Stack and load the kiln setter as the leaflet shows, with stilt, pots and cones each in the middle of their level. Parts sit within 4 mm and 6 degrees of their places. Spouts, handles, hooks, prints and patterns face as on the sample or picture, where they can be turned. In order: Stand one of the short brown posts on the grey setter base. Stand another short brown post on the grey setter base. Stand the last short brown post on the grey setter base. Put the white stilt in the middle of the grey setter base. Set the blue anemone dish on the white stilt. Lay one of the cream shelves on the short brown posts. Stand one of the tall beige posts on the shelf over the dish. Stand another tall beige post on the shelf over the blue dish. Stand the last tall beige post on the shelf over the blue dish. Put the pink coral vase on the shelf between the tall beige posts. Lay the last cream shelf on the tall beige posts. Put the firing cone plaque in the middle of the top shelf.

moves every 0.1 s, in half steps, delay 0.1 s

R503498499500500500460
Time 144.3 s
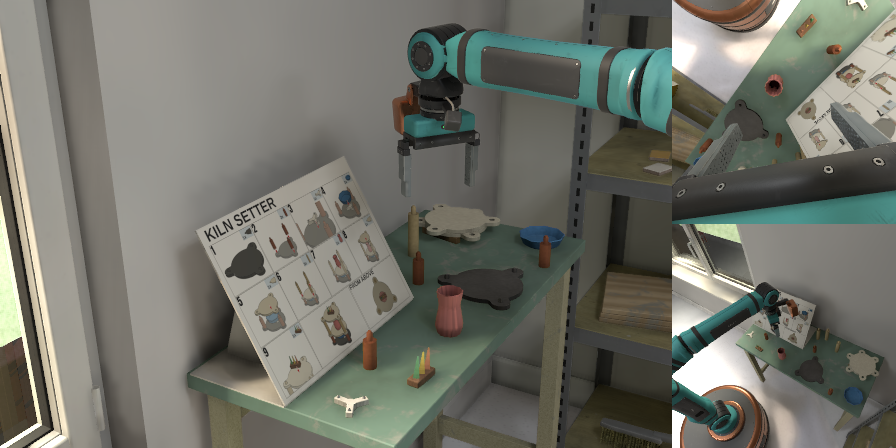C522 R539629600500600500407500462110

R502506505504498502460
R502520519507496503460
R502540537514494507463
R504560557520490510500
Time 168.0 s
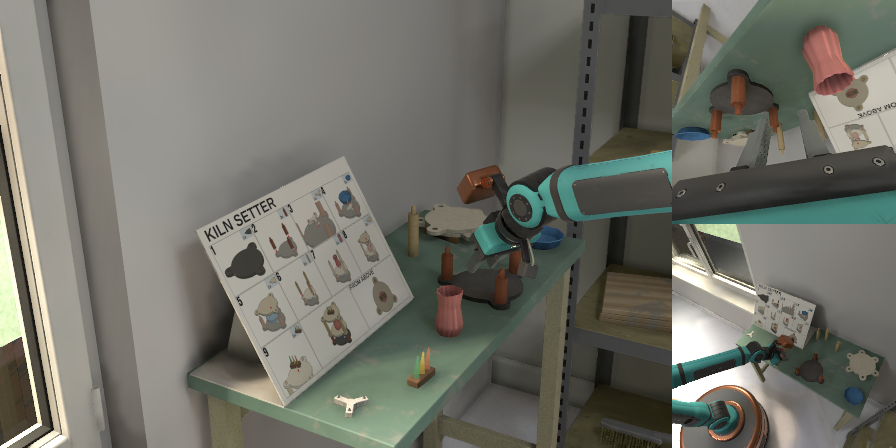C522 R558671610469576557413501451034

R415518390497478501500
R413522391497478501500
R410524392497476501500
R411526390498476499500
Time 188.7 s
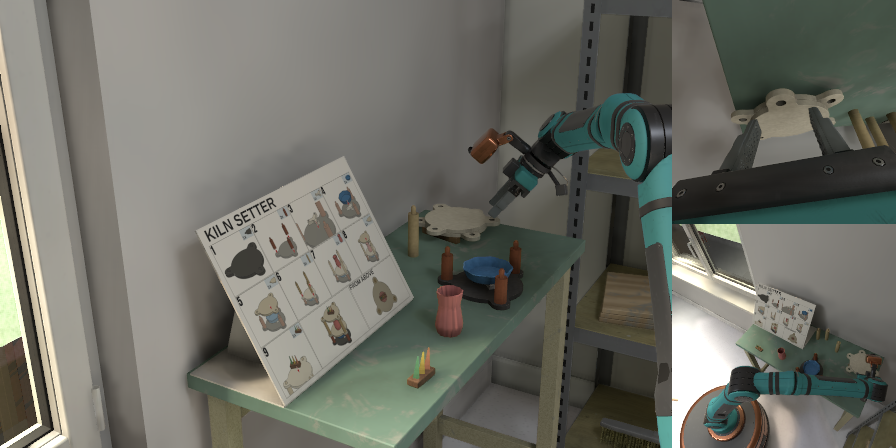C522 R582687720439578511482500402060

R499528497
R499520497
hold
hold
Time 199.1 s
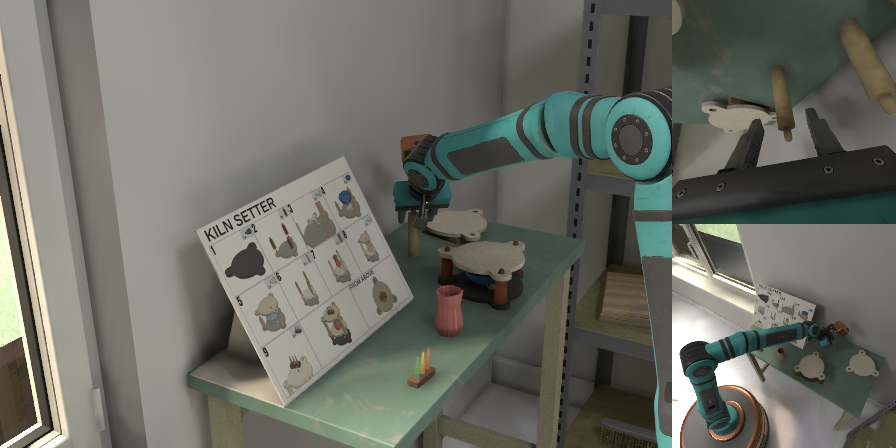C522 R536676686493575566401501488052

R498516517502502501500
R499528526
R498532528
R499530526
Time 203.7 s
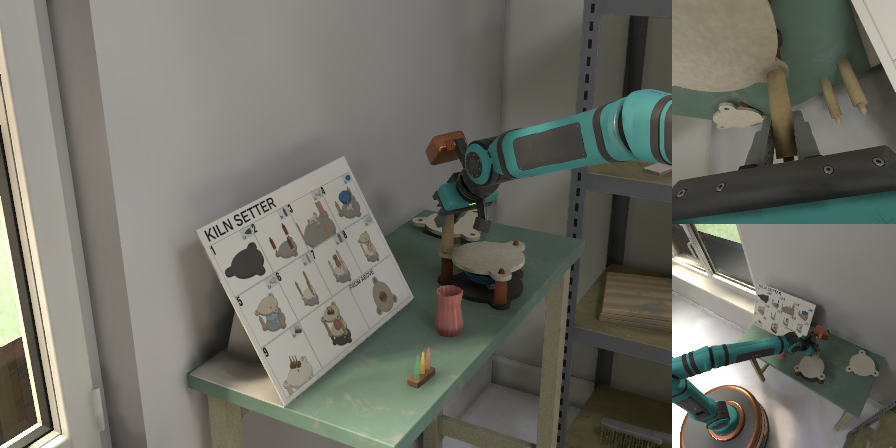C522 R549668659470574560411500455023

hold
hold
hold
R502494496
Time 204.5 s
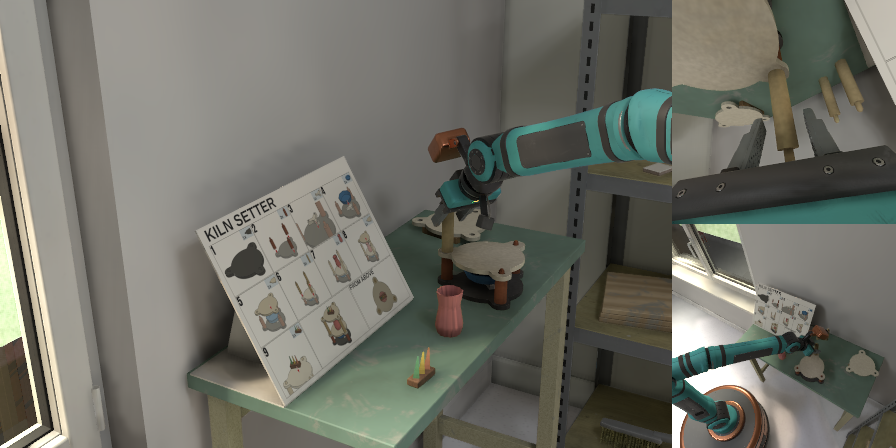C522 R550665656470574560411500455048

R502464459471512491500
R496478467465514490516
R487490476462516491500
R484494479461516493500
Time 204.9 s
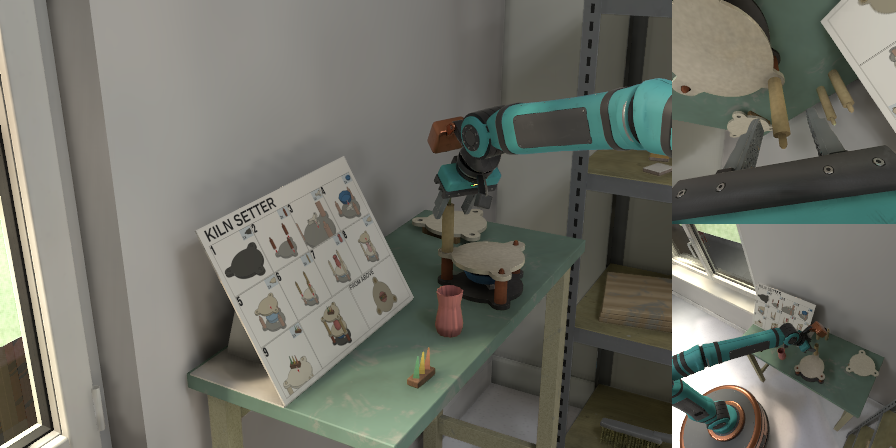C522 R550659649479585548408498462063

R481494480461516493500
R479494483461518493500
R477496489461518493500
R474496494461518494500
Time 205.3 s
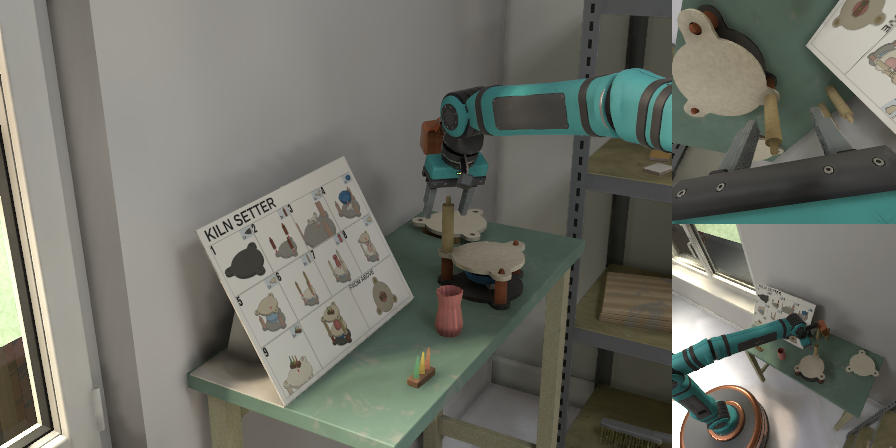C522 R547659646487595528404495473064

R471496495460520496500
R470496497460520496500
R469496496460520496500
R468496498459520498500
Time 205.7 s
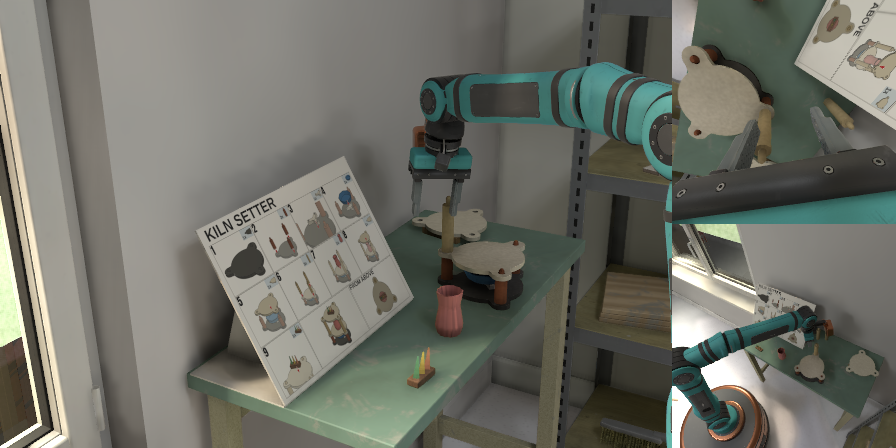C522 R541658646492600505401492487064

R468496502458520500500
R465498508460520501500
R464504518459520502500
R462510528461520503500
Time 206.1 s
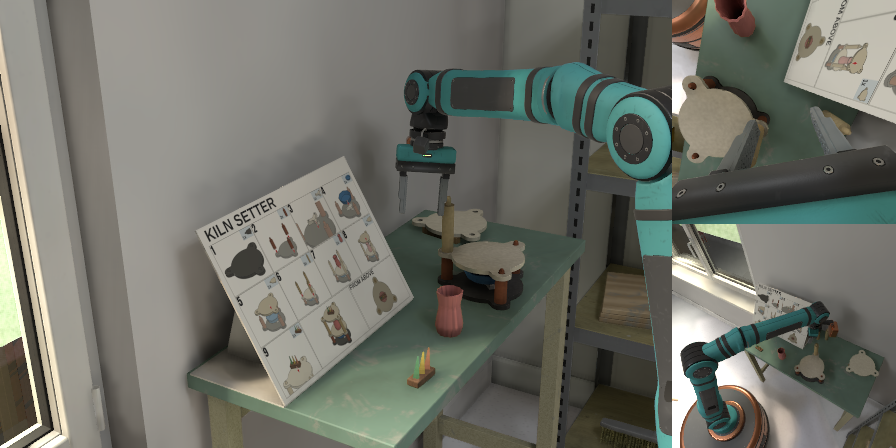C522 R535658646491598481400492502064

R459518543459520507500
R455524552461520508500
R454530562460520510500
R454532567462518510500
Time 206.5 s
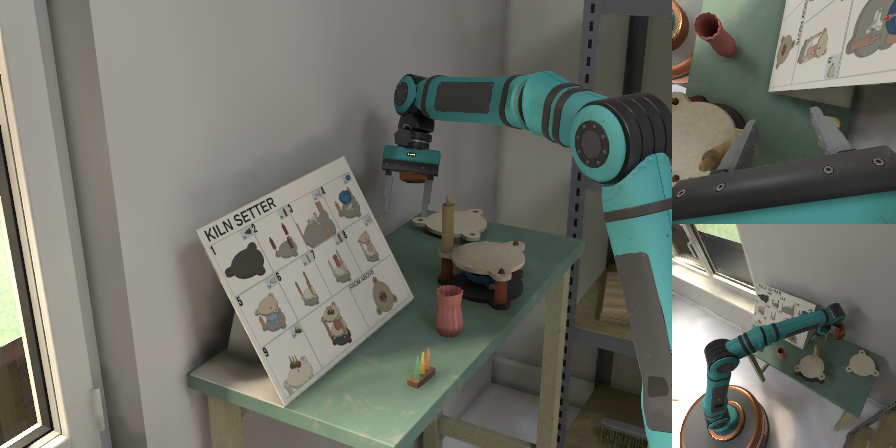C522 R527662654484590459402490517064

R457534561466518510500
R460532550473516509500
R468528529481512507500
R476522513487506505500
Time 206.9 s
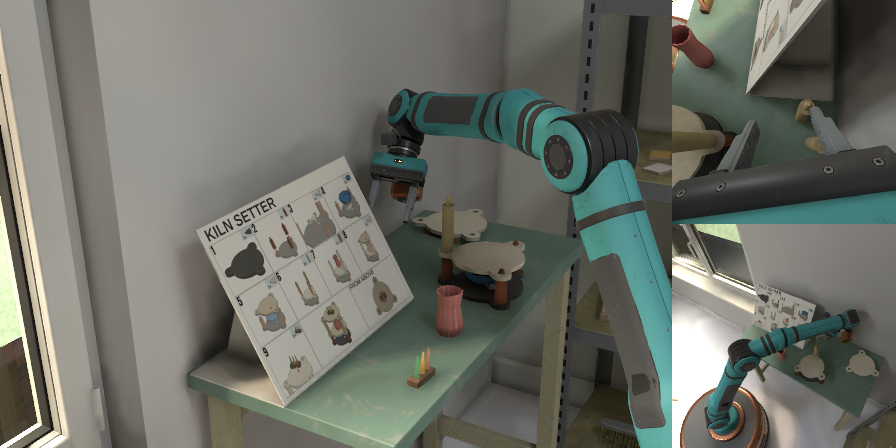C522 R519668665474579444405489529064

R486514502
hold
hold
hold
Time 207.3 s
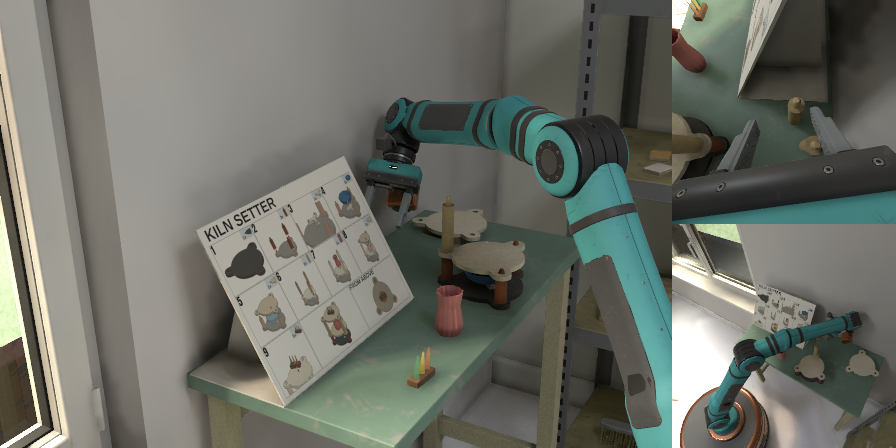C522 R517671666472576441406489531064

hold
hold
R503496499
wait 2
R497506492
R490516484499502502500
R484526477
R483530476
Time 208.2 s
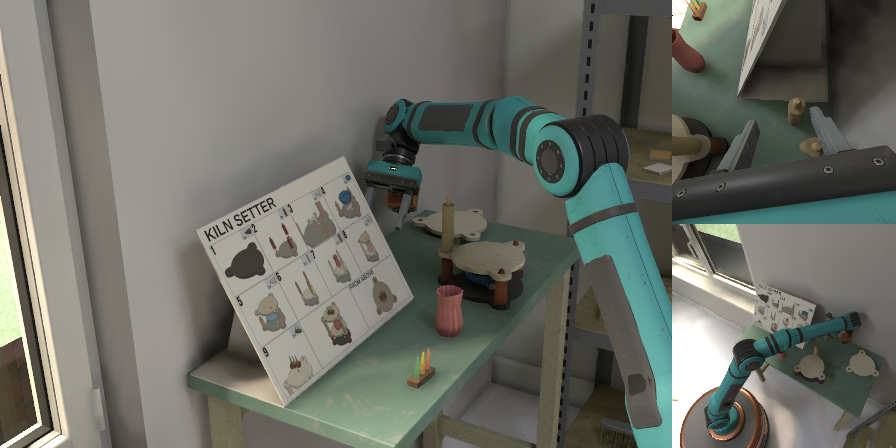C522 R516672665472576441406489531064

R483528476
R485526480
R488518483
R493512488
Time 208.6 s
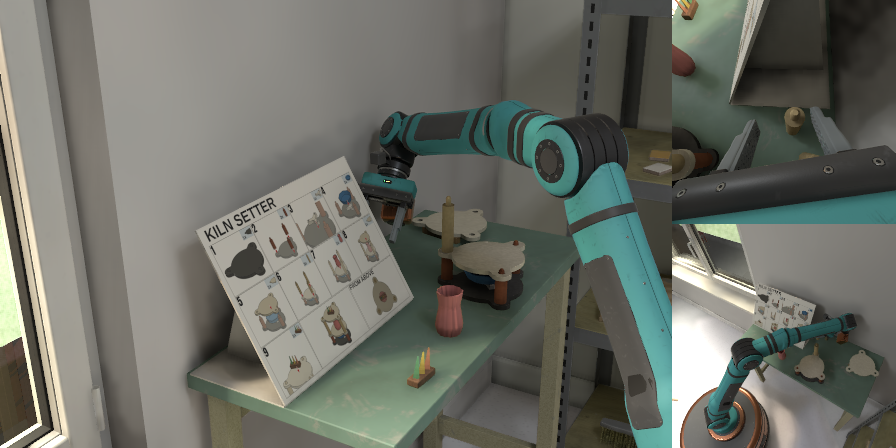C522 R513678661471575441406489532064

R495506491
hold
hold
hold
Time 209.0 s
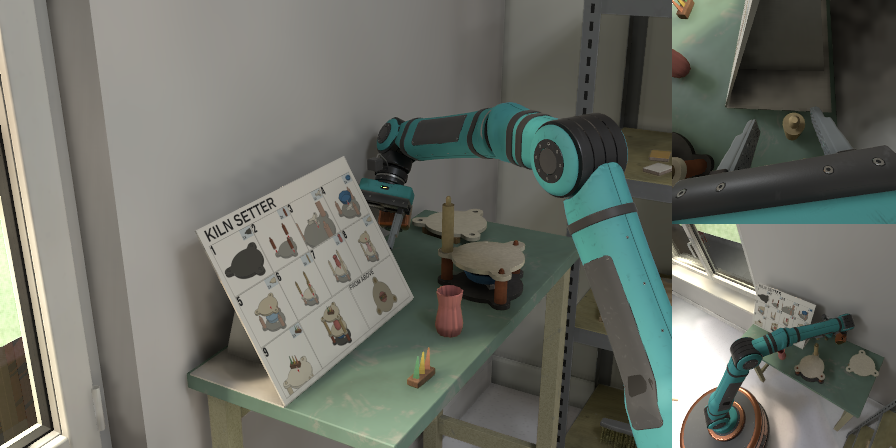C522 R512680660471575441406489532064

R503496499500500500460
R503496499500500500460
R501498498500500500460
R501498498500500500464
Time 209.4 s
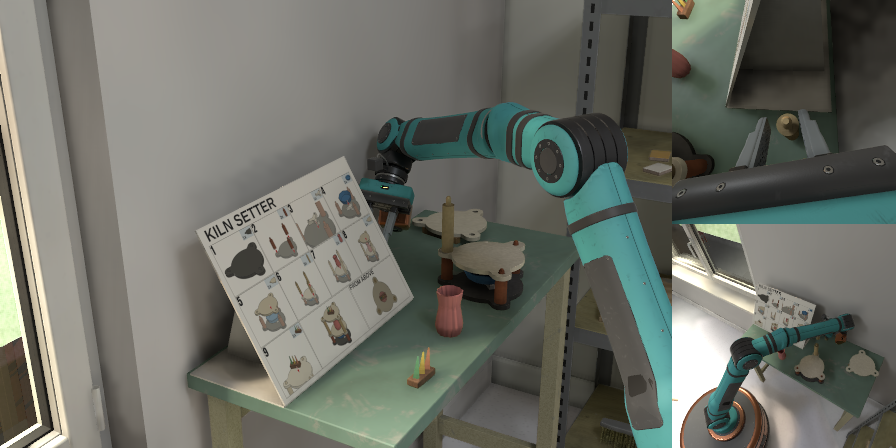C522 R512680660471575441406489532025

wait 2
R501488498
R501468498
R510440494
R527414484
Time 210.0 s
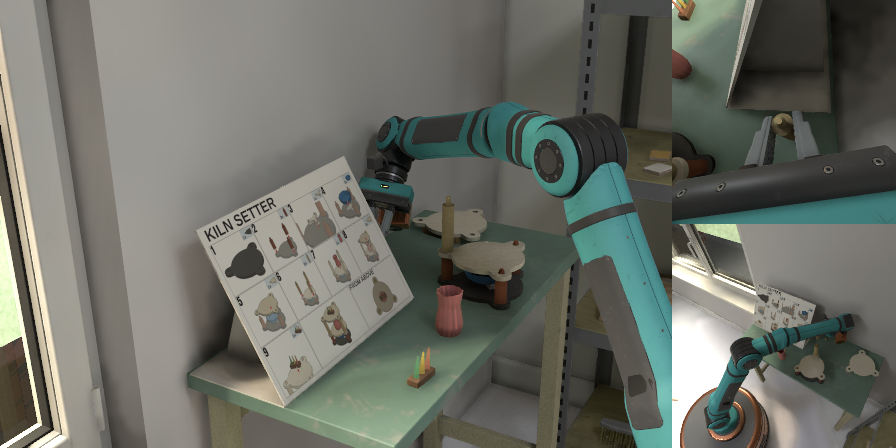C522 R512678660471575441406489532023

R554406471501500498500
R579412456499498497500
R597426447498498495500
R606436442498498495500
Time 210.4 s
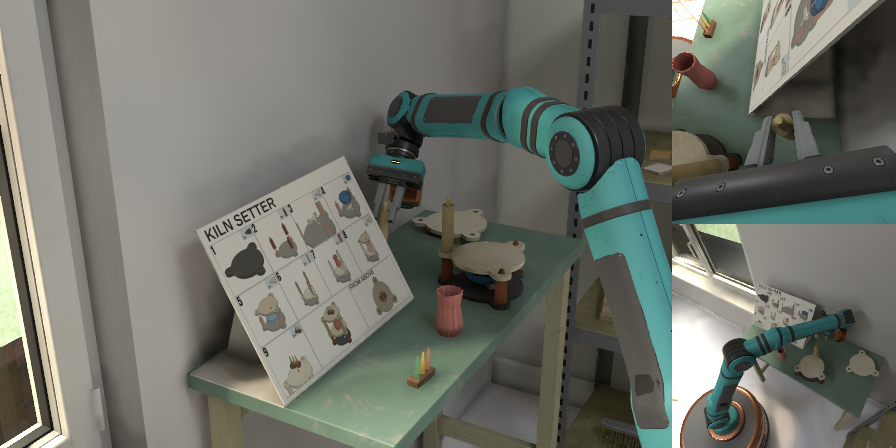C522 R522662654472576441406490532023

R611442440498498495500
R612446438498498495500
R614452439498498495500
R613454437499496493500
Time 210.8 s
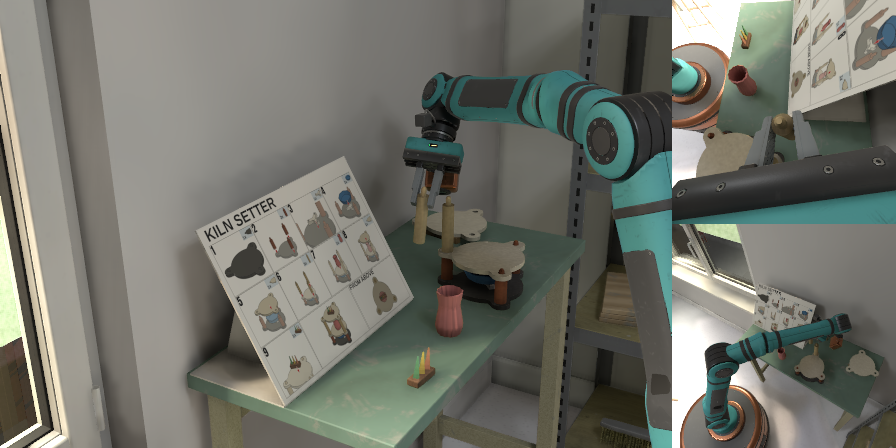C522 R539653645474576440405493531023

R614460437497496492500
R615466436
R606482440498498495500
R594500448498498495500
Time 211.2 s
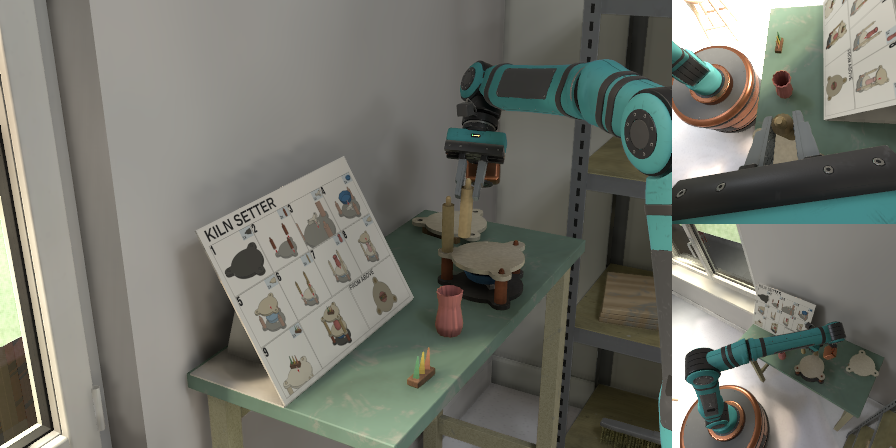C522 R559646634478576439405497530023

R567518461
R541528480
R518524491
R506514496
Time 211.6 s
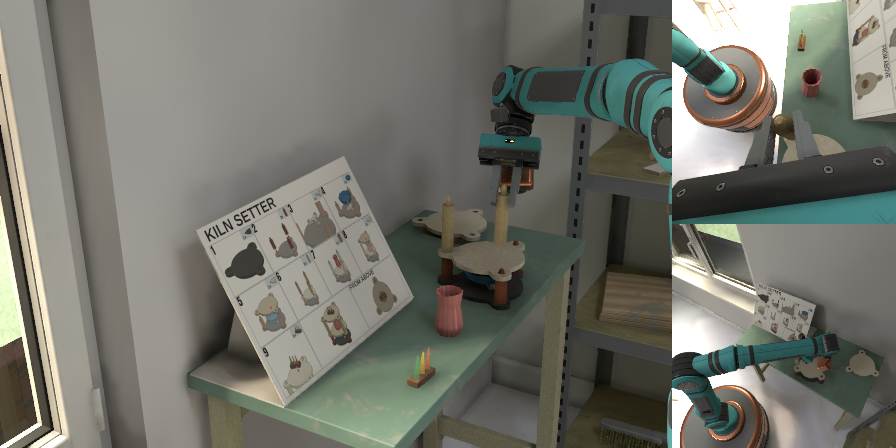C522 R572648626480576438404499529023

hold
hold
hold
R501514498499500497500
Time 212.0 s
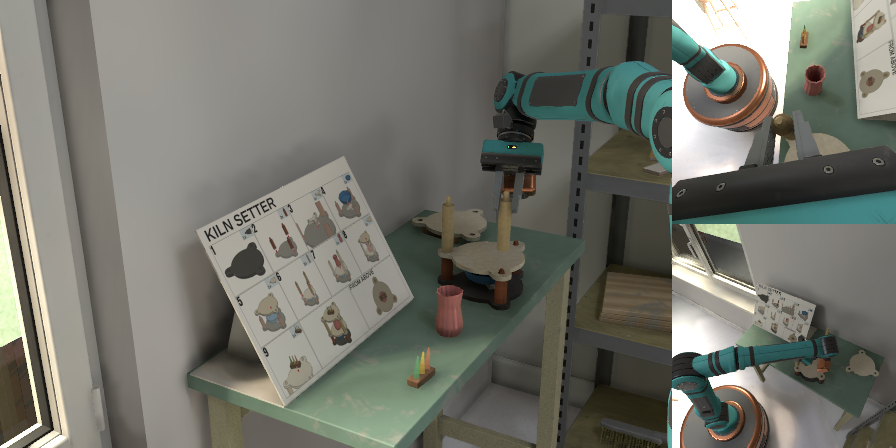C522 R573650626480576438404499529023

R498530499
R498542499497500496500
R498544499
R501538498
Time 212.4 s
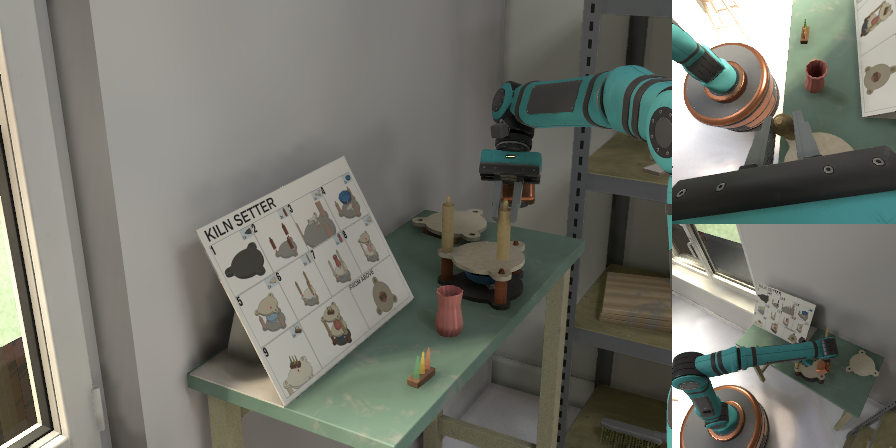C522 R573655626482575437404501529023

R501530498
R501522498500500500500
R501516498
hold
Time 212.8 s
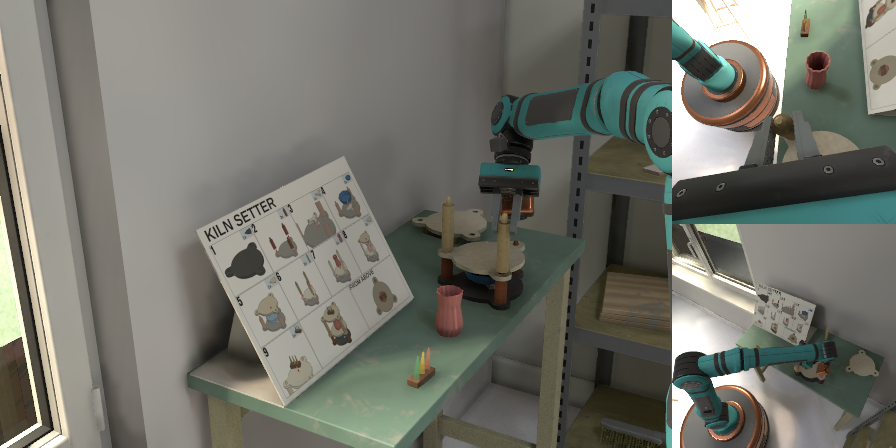C522 R573661626482575436404501529023

R501502498500500500521
hold
hold
hold
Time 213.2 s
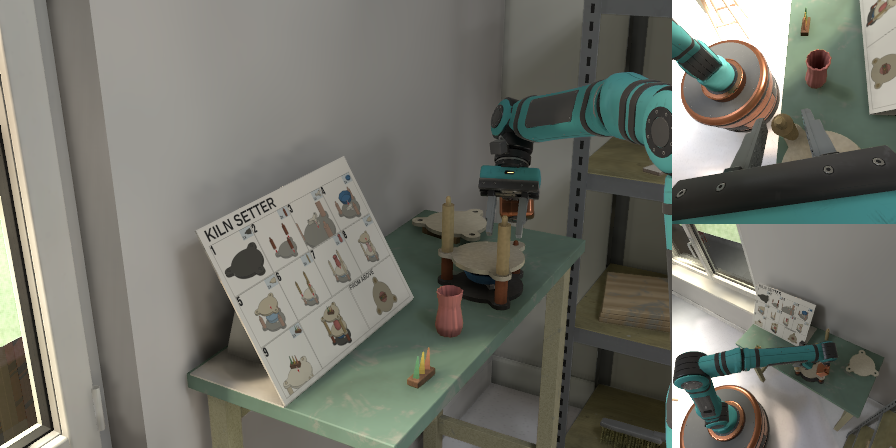C522 R573662626482575436404502529044

R500496500
R504484511
R506468525503498499500
R507454546508492497500
R505452558515484496509
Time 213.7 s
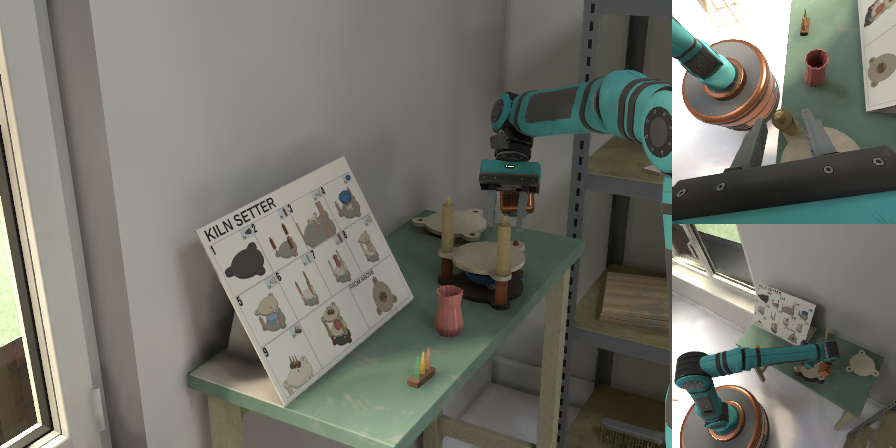C522 R573659629483576437404502528044

R499464562520476494500
R494478555525470494500
R490490548529468496500
R487496545530466497500
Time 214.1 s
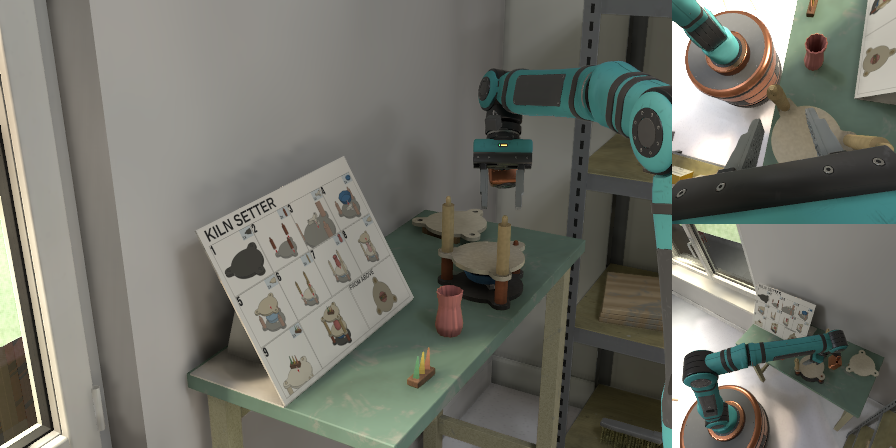C522 R573653640494584445401502514053

R485498546531466500500
R483500545530466501500
R483498545530468501500
R485498544530468503500
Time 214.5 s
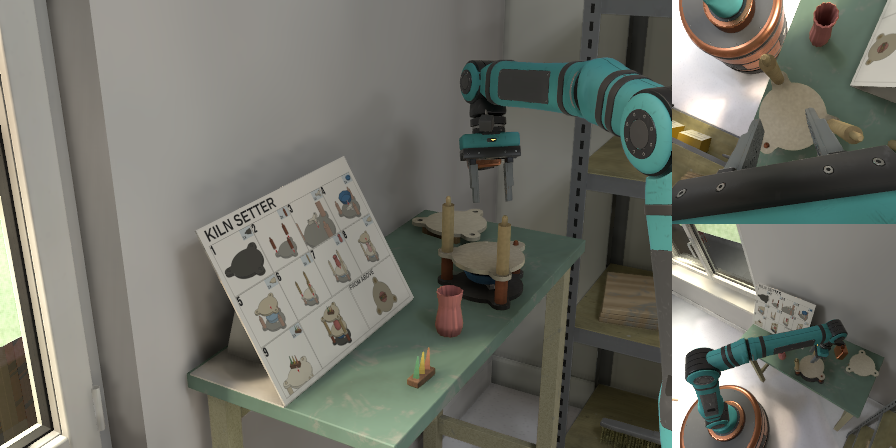C522 R570653649504592462400501493053

R483498545529468505500
R480498546530466508500
R477498549530466508500
R474496550529466509500
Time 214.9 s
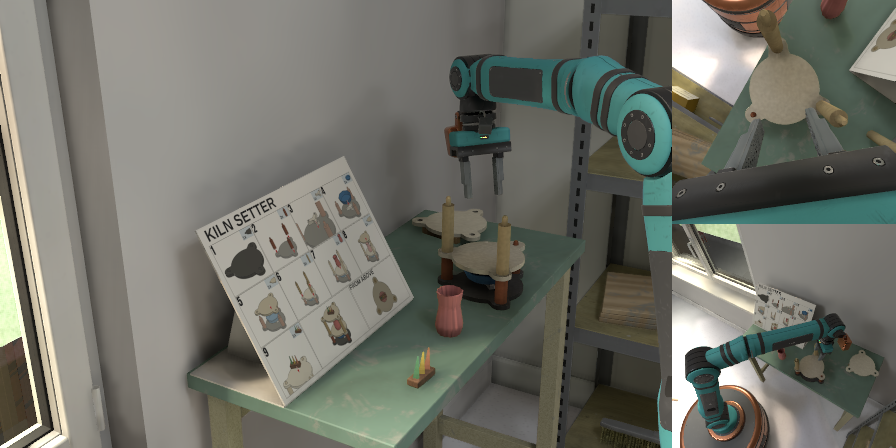C522 R567653659507598483405501470053

R469500550528468511500
R468504549527468513500
R466508548529468514500
R464510547528466516500
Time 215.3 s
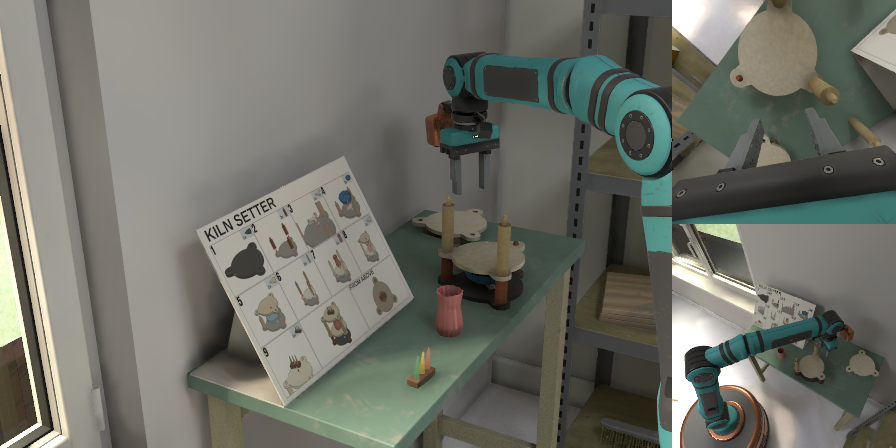C522 R561654667503600498411501454053

R462514546525466517500
R460516547524466518500
R460520545524468520500
R459520543523468522500
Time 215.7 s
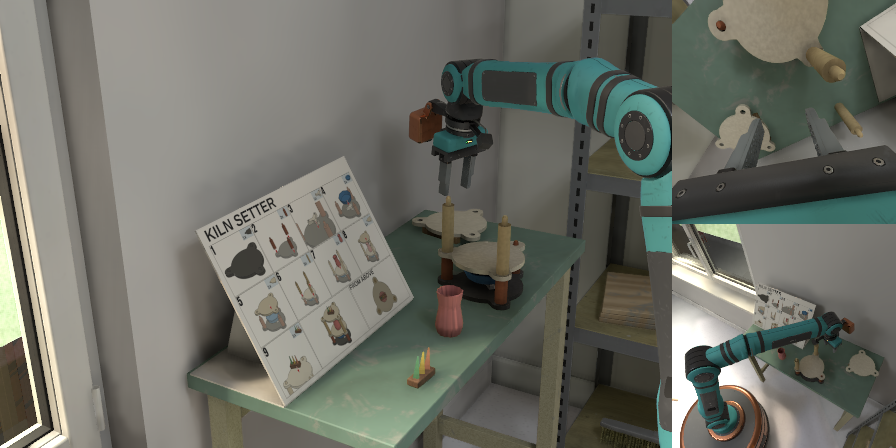C522 R554657675491599513423502436053

R460522541520468523500
R459522540520468523500
R458522536519468525500
R457522528516466526500
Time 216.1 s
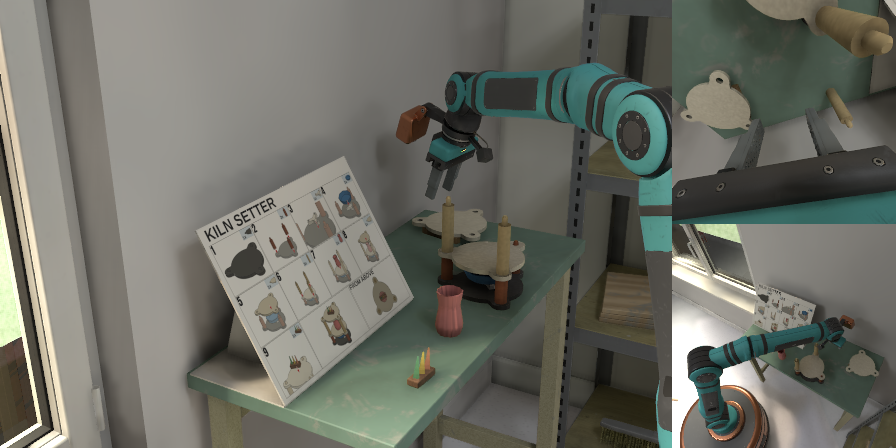C522 R547661683474594522438501422053

R457524519516466527500
R458524513514466527500
R458520504514468527500
R459520498511468528500
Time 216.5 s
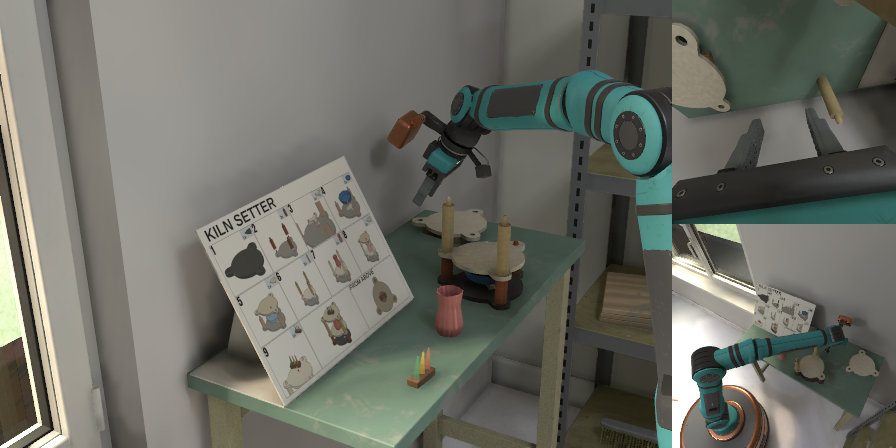C522 R538666687453585522458501409053

R460520492510466529500
R460520485508466528500
R461520479508466528500
R461520475506466529500
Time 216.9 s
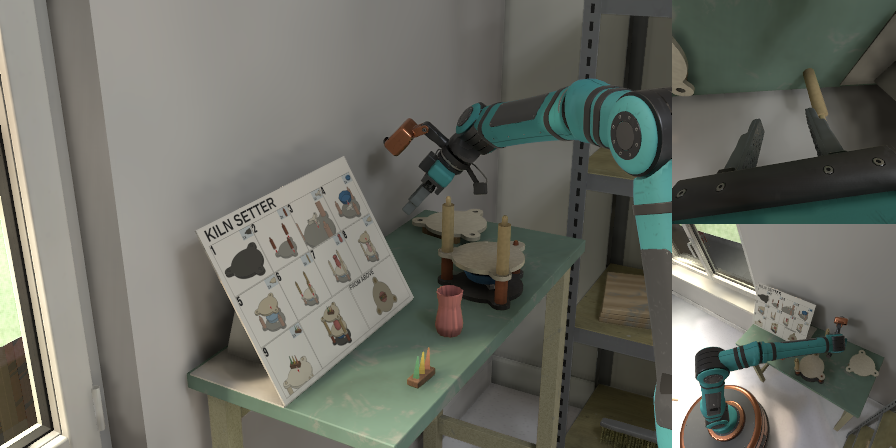C522 R530670685435574515478500403053

R461520470503466530500
R460520467501466529500
R462520468501470525500
R464520474500476522500
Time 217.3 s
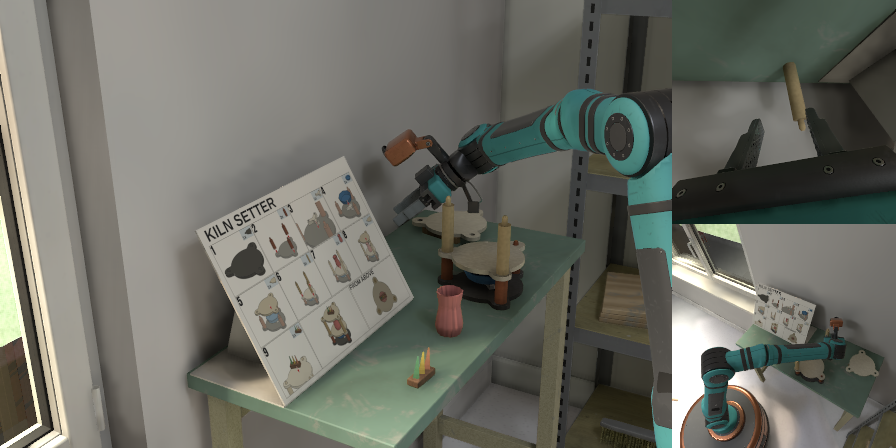C522 R523675680421561502498500400053

R467516480499482515500
R472514484499488511500
R482508491
hold
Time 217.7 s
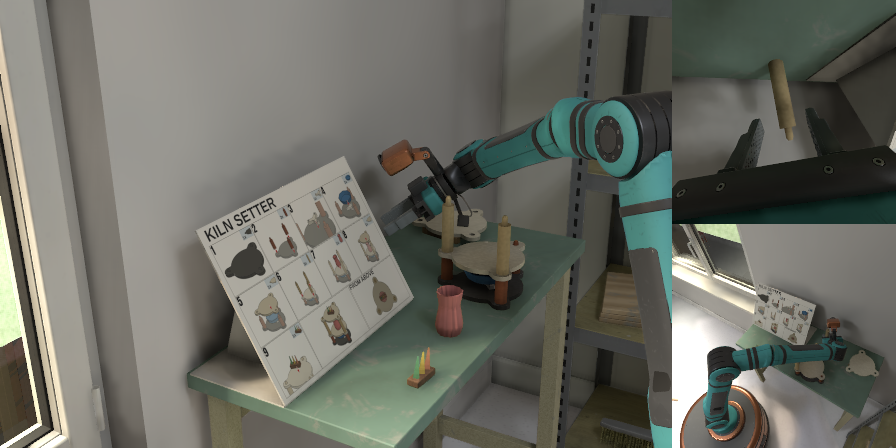C522 R518678677417555495506500400053

hold
hold
R490504497
R479512497
R469520496
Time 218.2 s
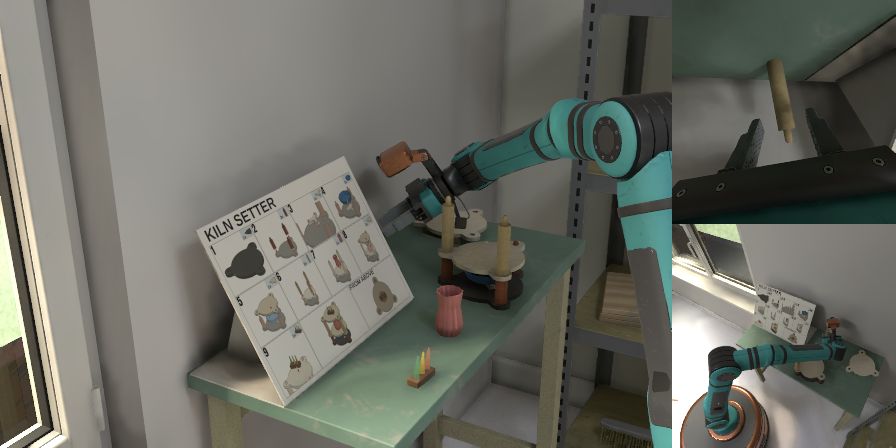C522 R517678677417555495507500400053

R464522496
R464522496
R468520498
R477514498
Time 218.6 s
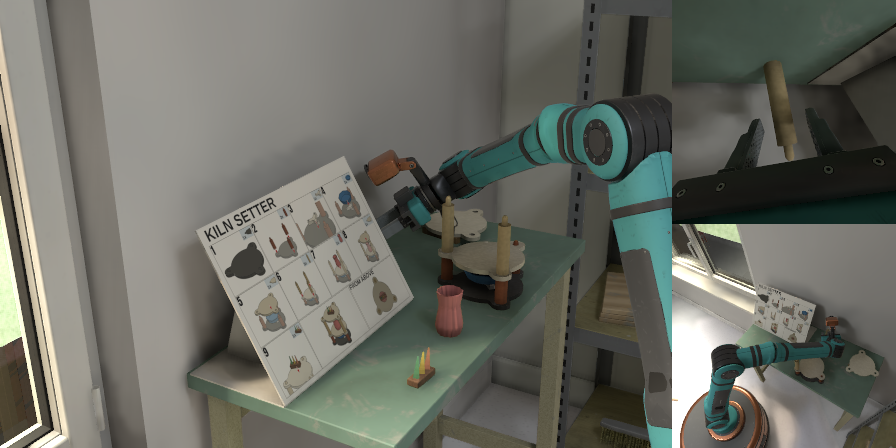C522 R510683677417555495507500400053

R484508497
hold
R496500498
hold
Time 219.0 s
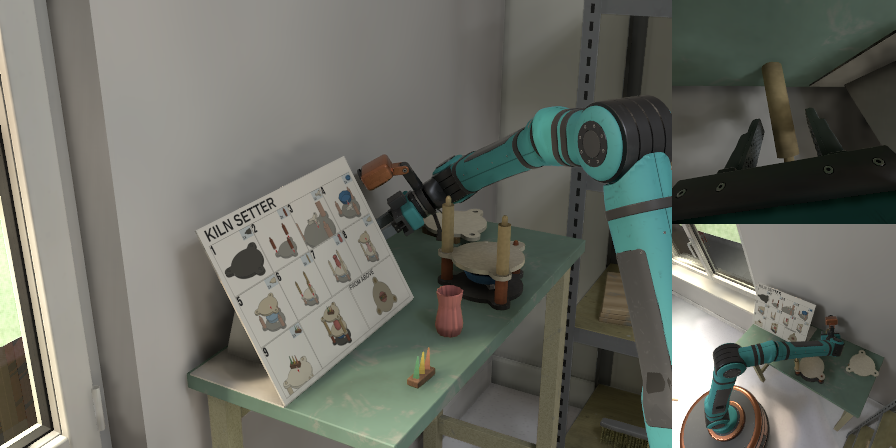C522 R508685676417555495507500400053

R500498500498500499460
R501498498498500499460
R501498498500500500463
hold
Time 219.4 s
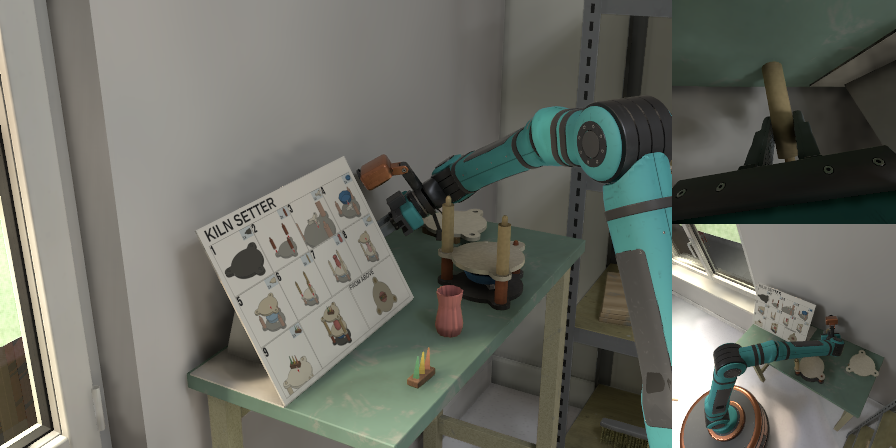C522 R508685677417555494507499400023

R501488498
R501470498
R503440499
R504410497
